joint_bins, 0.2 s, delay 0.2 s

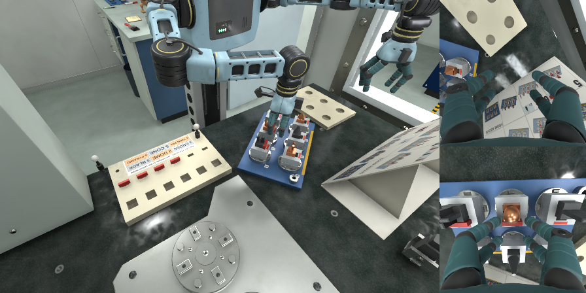R joints 80 28 -88 93 -99 87 126, 475 -72 81, -1 0 -100, -50 86 1, 37, tips 19 -26 131, 19 27 131, -19 26 131, -19 -25 131. L joints 93 27 -83 59 -92 98 81, 600 201 200, 0 0 -100, 66 75 0, 60, tips 19 38 131, 19 -38 131, -19 -38 131, -19 38 131. Torso joints 726. Base. Camera 819 -531 548, -59 39 -71, 57 82 -2

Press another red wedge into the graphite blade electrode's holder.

138 135 136 137 137 140 132 84 128 128 128 128 128 128 128 128 128 128 127 128 128 128 128 128 128 128 128 136 128 128 128 128 128 128 128 128 128 128 128 128 128 128 128 128
